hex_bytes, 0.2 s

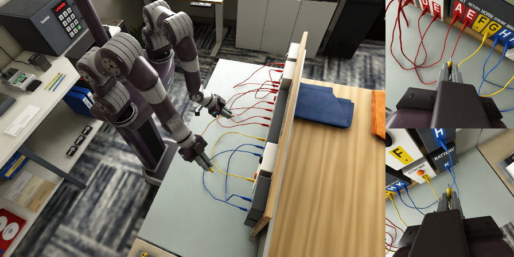R -35 779 331, 48 77 -42, -65 -1 -76, 11. L 75 874 634, 64 77 -3, -4 0 -100, 11. Base. Camera 1031, -10 84 54, 99 12 0

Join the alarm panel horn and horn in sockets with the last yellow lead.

8E565D8789167FC6CFFEC8F88D19296F3801941FEB800800800
